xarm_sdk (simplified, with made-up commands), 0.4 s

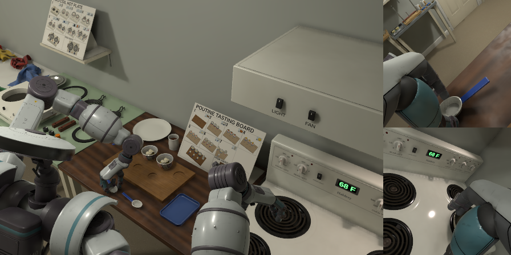R 341 -639 327, -1 0 -100, 63 -78 0, 119, tips 21 -14 152, 30 130 154, 6 130 155. L 507 72 26, 0 0 -100, 84 -54 0, 20, tips 21 -30 153, 23 -86 155, 9 -54 90. Camera -456 -780 1248, 74 34 -58, 41 -91 -1
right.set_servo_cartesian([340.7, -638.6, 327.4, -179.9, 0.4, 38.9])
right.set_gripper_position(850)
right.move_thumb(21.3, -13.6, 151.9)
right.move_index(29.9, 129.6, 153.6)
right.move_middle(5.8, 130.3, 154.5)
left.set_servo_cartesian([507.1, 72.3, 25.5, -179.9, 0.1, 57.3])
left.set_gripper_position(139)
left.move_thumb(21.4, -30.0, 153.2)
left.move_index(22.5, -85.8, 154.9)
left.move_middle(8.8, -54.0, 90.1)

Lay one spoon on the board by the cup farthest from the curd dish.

right.set_servo_cartesian([340.9, -638.6, 327.4, -179.9, 0.4, 38.9])
right.move_thumb(21.2, -13.5, 151.9)
left.set_servo_cartesian([507.2, 72.3, 30.1, -179.9, 0.1, 57.3])
left.set_gripper_position(28)
left.move_thumb(22.3, -37.6, 151.4)
left.move_index(23.4, -78.4, 153.1)
left.move_middle(8.8, -53.9, 84.0)
